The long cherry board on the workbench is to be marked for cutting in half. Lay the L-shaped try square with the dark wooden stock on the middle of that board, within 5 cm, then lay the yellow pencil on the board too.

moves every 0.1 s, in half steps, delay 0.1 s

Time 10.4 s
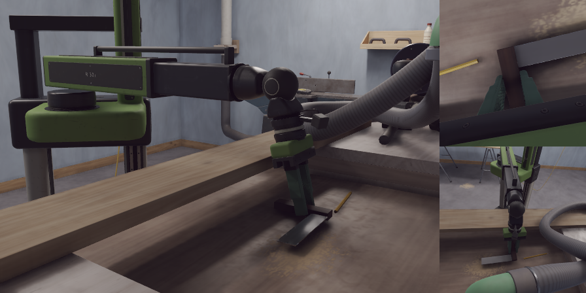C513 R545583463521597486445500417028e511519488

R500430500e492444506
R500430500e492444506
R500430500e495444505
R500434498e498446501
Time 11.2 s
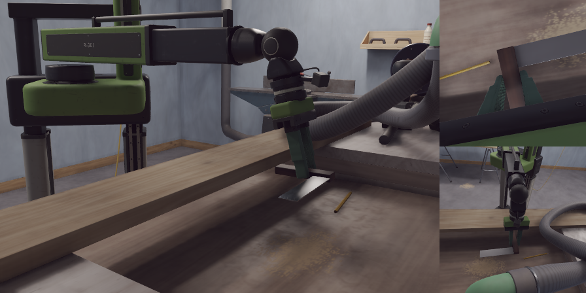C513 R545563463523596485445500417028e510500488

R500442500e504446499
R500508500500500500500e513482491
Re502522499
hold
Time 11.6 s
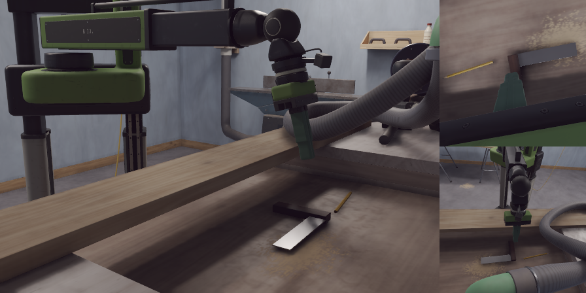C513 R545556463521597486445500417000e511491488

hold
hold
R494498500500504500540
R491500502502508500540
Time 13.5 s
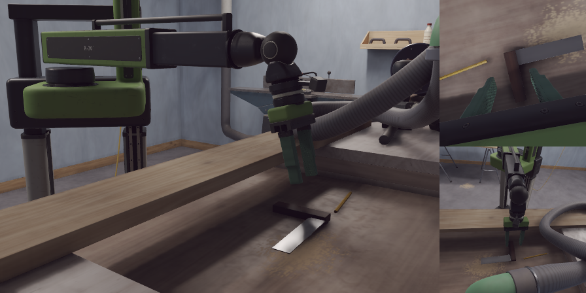C513 R543568463521597485441500419060e510503489

R500564500e500554498
R500552500e493554504
R500534500e493536504
hold
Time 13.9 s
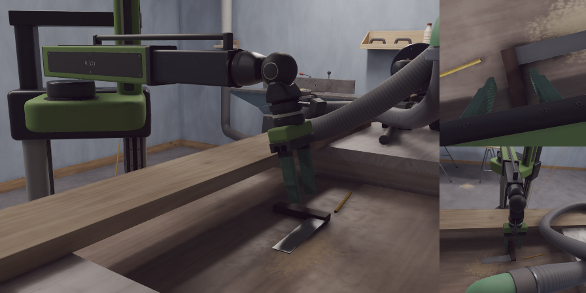C513 R544578463521597485441500419060e510513489

hold
hold
hold
R500502500
hold
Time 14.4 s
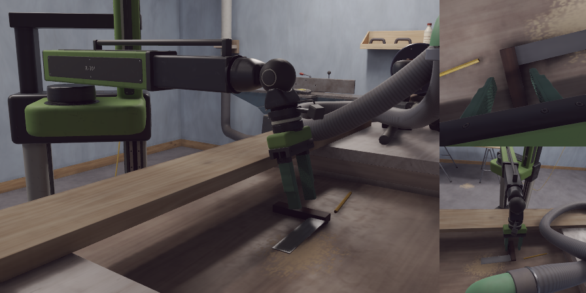C513 R544580463521596484441500419060e510515489

R500504500
R500506500
R500506500
R500508500
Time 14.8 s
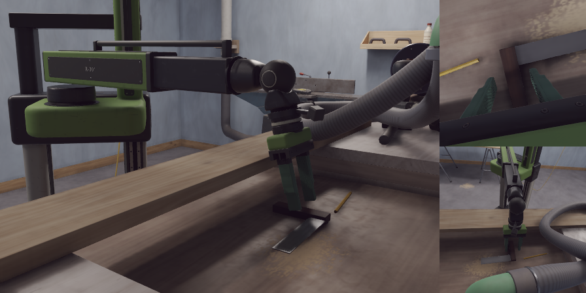C513 R543581464521596484441500419060e510516489

R500508500
R500512500
R500512500
R500512500
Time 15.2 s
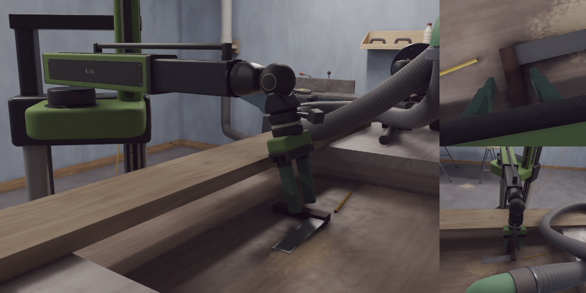C513 R544582464521596484441500419060e510517489

R500512498
R500512498
R500512500
R500512500
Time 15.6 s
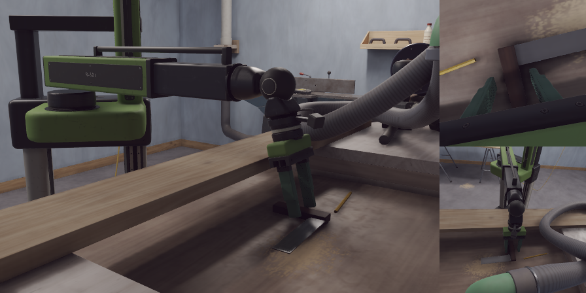C513 R544584463521596484441500419060e510519489

R500510500
R500510500
R500510500
R500500500e500500500
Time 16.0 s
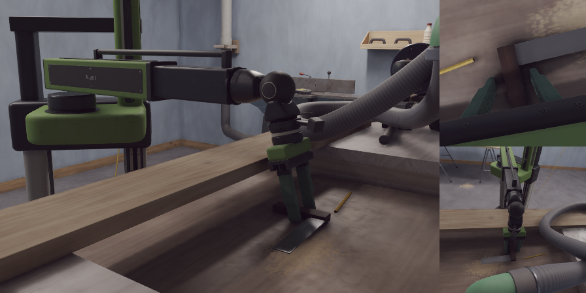C513 R544586463522596484441500419060e510521489

hold
hold
hold
hold
R500500500500500500460
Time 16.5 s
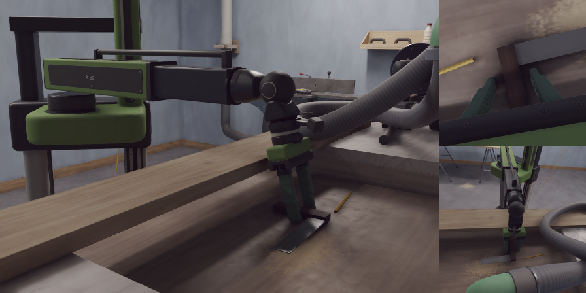C513 R544586463521596484441500419060e510521489

R500500500500500500460
R500500500500500500460
R500500498500500500460
hold
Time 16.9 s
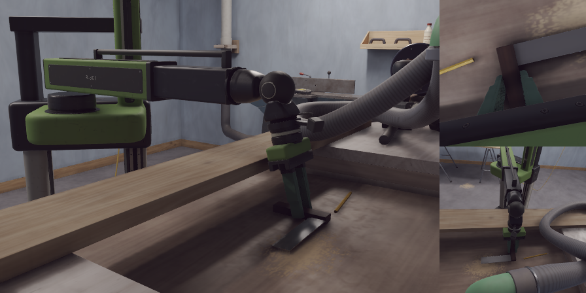C513 R544586463521596484441500419028e510521489

hold
R500500500
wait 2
R500498500
R500492500e500492500
R500478500e500478500
R500462500e500462500
R500444500e497452503
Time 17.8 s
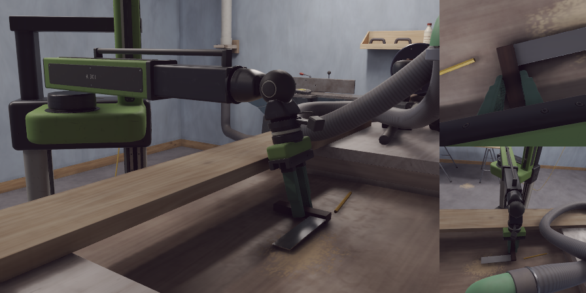C513 R544585463521596485441500419028e510520489

R500432500e492446506
R498430500e492444506
R498430500e495444505
R500434500e498446501
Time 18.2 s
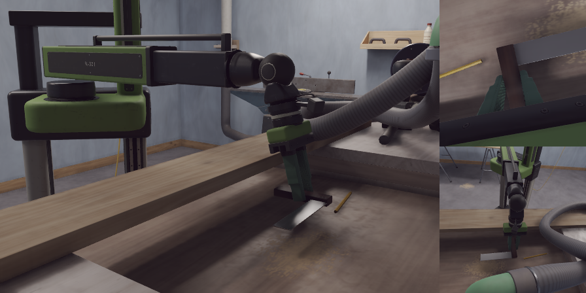C513 R544574464523596484441500419028e509508490

R500434500e500446500
R500432500e500446502
R500432500e498446501
R500432500e500446502
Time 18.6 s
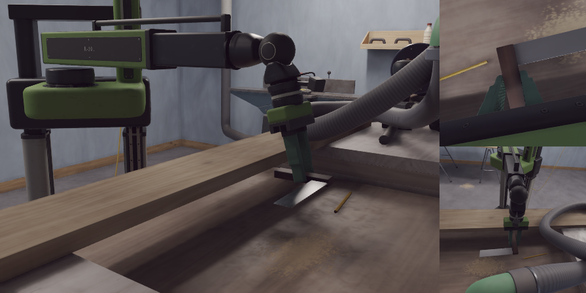C513 R544564464523596484441500419028e509498490

R500436500e502446499
R500446500e507446496
R500462500e507462496
hold
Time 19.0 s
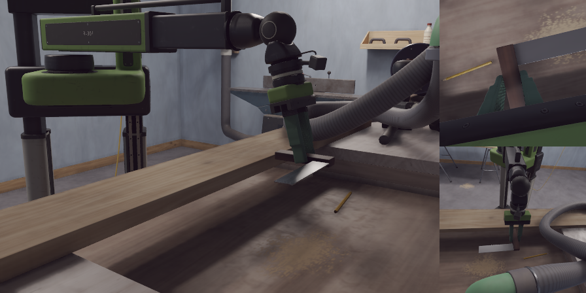C513 R544554464522596484441500419028e509489489

hold
hold
R488500514
R475500533
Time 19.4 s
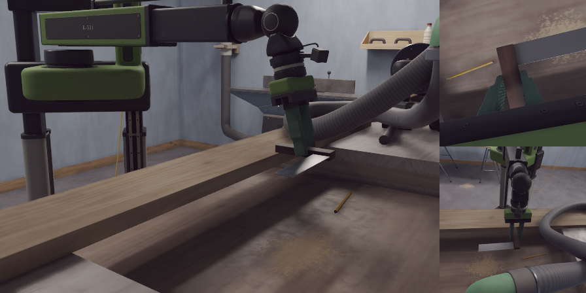C513 R544553464521596485441500419028e510488489

R457498557
R444498574
R437500585
R436500591
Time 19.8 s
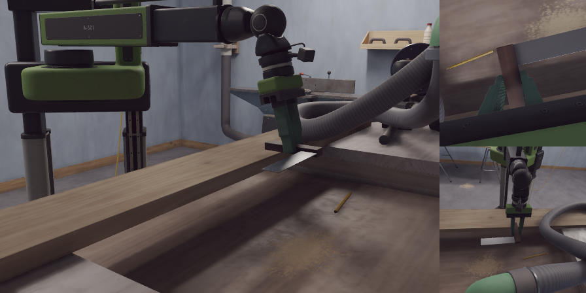C513 R537553472522596484441500419028e503488497

R436500591
R434500588
R443500576
R453500564
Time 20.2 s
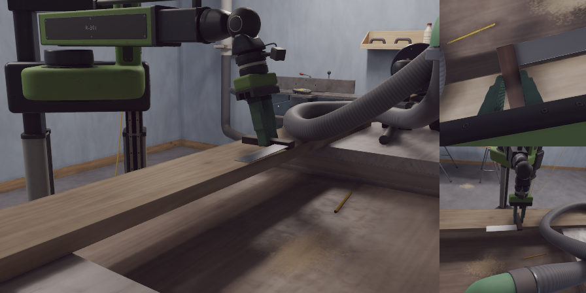C513 R524553489522596484441500419028e488488515

R466500545
R476500531
R487500517
R496500507500502500500
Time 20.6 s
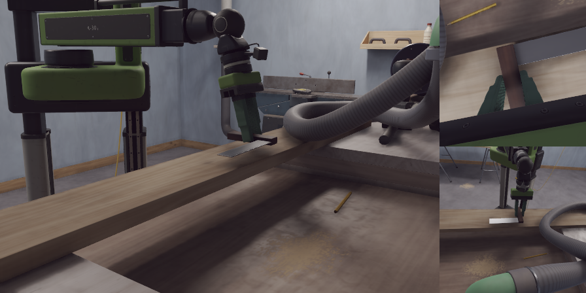C513 R519553497522596484441500419028e483488521

R500500502
hold
hold
hold
hold
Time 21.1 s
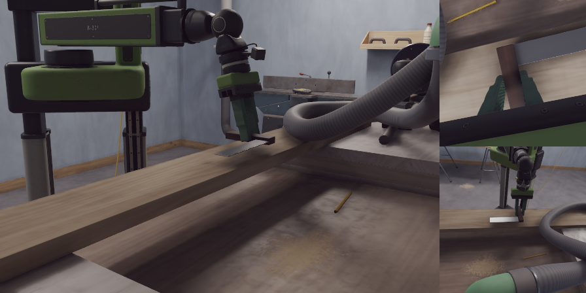C513 R518553498521596484440500420028e483488522

R500502500
R500506500
R500508500
R500508500
R498508500
R498510500
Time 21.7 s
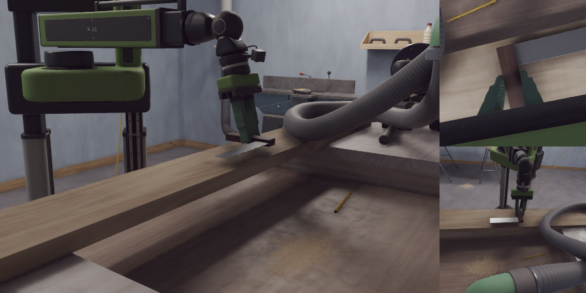C513 R518554498521596484440500420028e483490522

R500512500
R500512500
R500512500
R500510500
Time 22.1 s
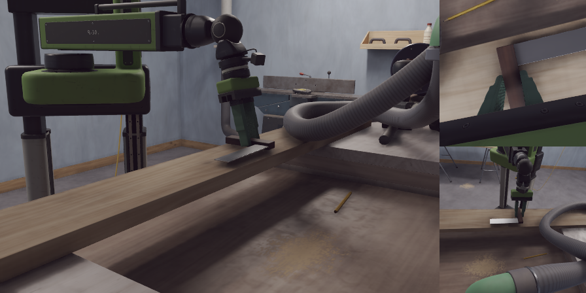C513 R518556498521596484440500420028e483492522

R500510500
R500510500
R500498500e500500500
Re500496500
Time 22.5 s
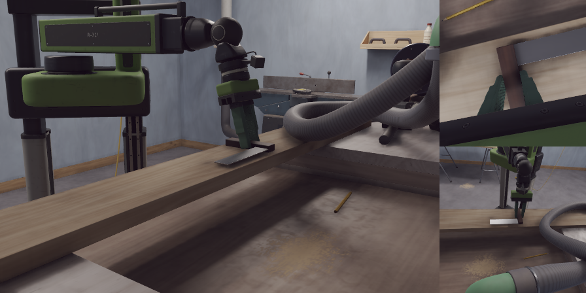C513 R518557498522596484440500420028e483493522

R503502497500500500500
hold
hold
R500500498
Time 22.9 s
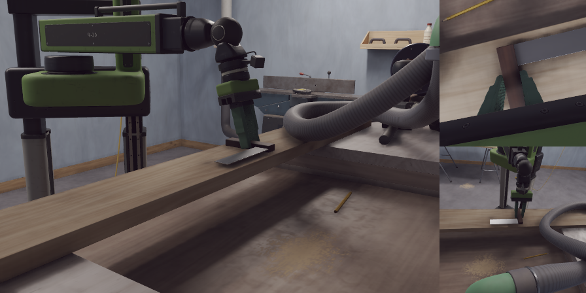C513 R518557498522596483440500420028e483493522

hold
hold
hold
hold
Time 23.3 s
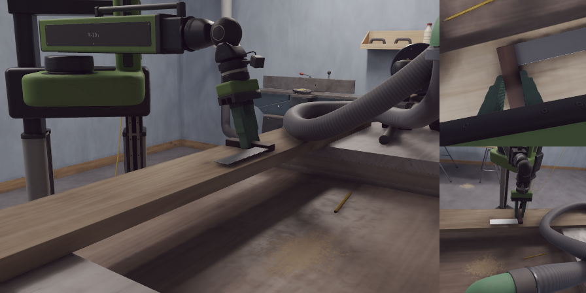C513 R518557498522596484440500420028e482493522

hold
hold
hold
R500500500500500500519
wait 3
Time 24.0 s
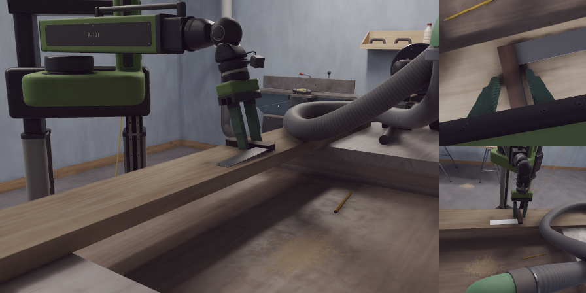C513 R518557498522596484440500420046e482493522

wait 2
R500498498
R500488498e500488498
R500472498e500472498
R500454500e498458501
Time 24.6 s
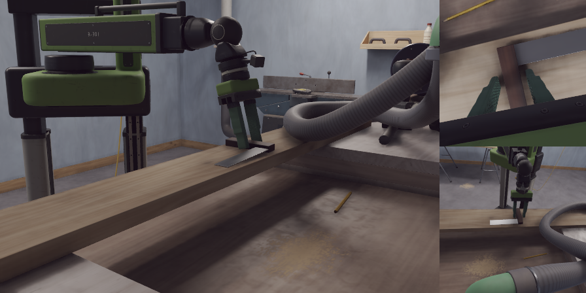C513 R518556497522596484440500420047e482491522

R500442500e498448501
R500444500e500444500
R500454500e502454499
hold
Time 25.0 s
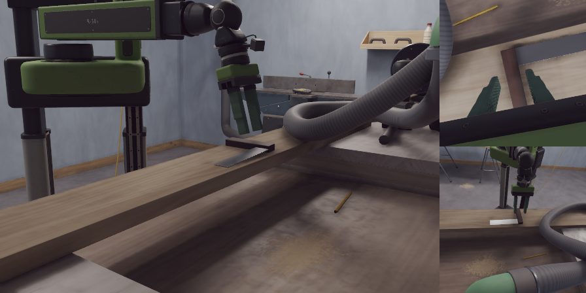C513 R518547498522596483440500420047e482484522

hold
hold
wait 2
R513496491499494498500
R526494480495486495500
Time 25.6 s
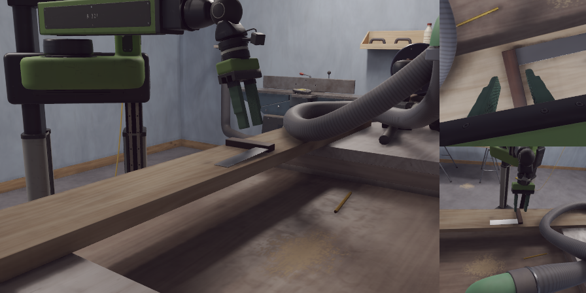C513 R518545498522596484440500420047e483481522

R543490468494474490500
R557488461491466485500
R567486457492462483500
R566484459492460483497
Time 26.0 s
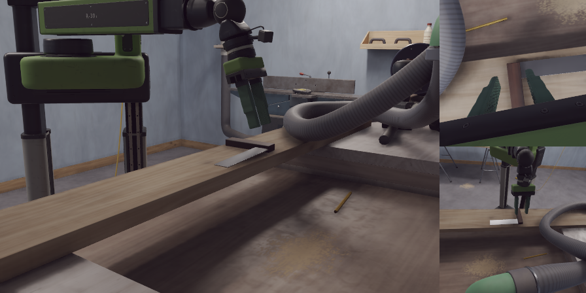C513 R525544493529594484451500413047e485481518

R565484463494460484497
R564482469494460482500
R561482472496460483500
R560482476496460483500
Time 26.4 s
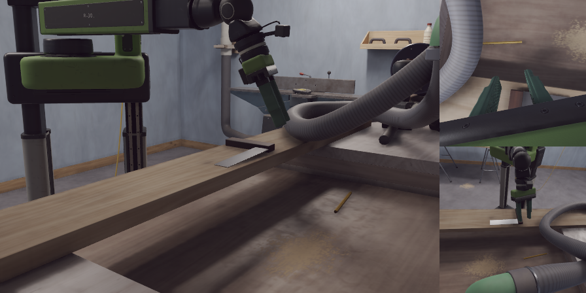C513 R536541487541591489474500403044e489481509

R557482479498458483500
R554482481498458483500
R550482484500458484500
R545482487502458486497
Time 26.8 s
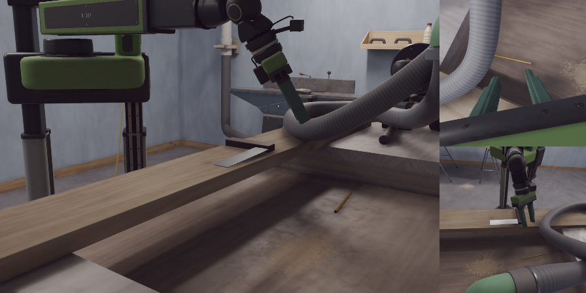C513 R547538483551586500499500400044e493481499

R542480488502458486500
R538480489503458486500
R535480490503458486500
R534480490503458488500
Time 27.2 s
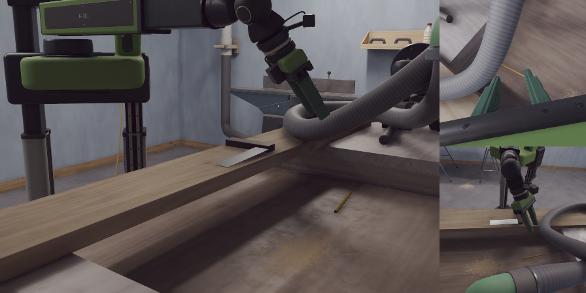C513 R554535481556581514525500403041e498481488

R529482491505458489500
R527482492505458489500
R524482494507458489497
R522480493507458489500
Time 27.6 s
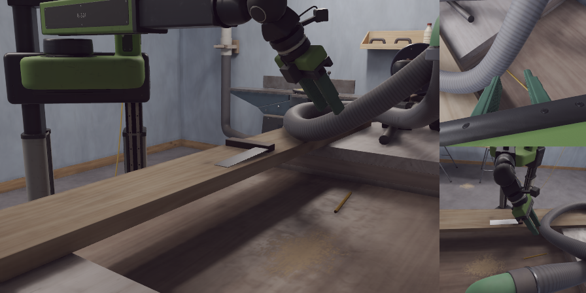C513 R560532479556577531549500413041e504481476

R518480492509458490500
R517480492508458492500
R517478492508458492500
R517478492508458492500
